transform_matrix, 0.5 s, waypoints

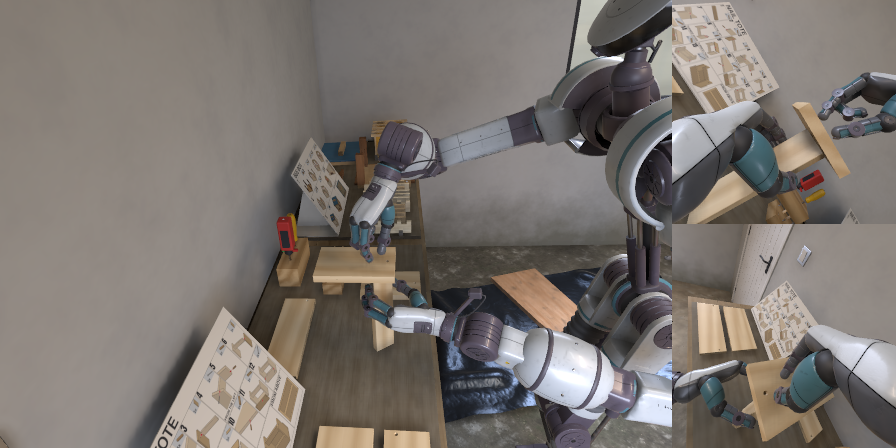R 591 140 1147, -1 1 -100, 70 72 0, 7, tips 22 38 153, 24 78 155, 8 54 93. L 578 133 1034, 56 -82 8, -82 -57 -3, 48, tips 23 -23 153, 30 -92 154, 7 -92 155. Base. Camera 531 980 1704, 15 -86 -49, -99 -12 -9
right matrix: -0.718 0.696 -0.007 0.591 0.696 0.718 0.007 0.140 0.010 0.000 -1.000 1.147; gripper: 0.007; thumb: 0.022 0.038 0.153; index: 0.024 0.078 0.155; middle: 0.008 0.054 0.093
left matrix: -0.071 -0.824 0.562 0.578 0.051 -0.565 -0.823 0.133 0.996 -0.030 0.082 1.034; gripper: 0.048; thumb: 0.023 -0.023 0.153; index: 0.030 -0.092 0.154; middle: 0.007 -0.092 0.155
base: 0.000 0.000 0.000

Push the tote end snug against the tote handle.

right matrix: -0.718 0.696 -0.007 0.592 0.696 0.718 0.007 0.140 0.010 0.000 -1.000 1.134; thumb: 0.022 0.038 0.154
left matrix: -0.058 -0.826 0.561 0.579 0.043 -0.563 -0.825 0.133 0.997 -0.024 0.068 1.030; gripper: 0.033; thumb: 0.021 -0.065 0.140; index: 0.030 -0.064 0.147; middle: 0.006 -0.079 0.151
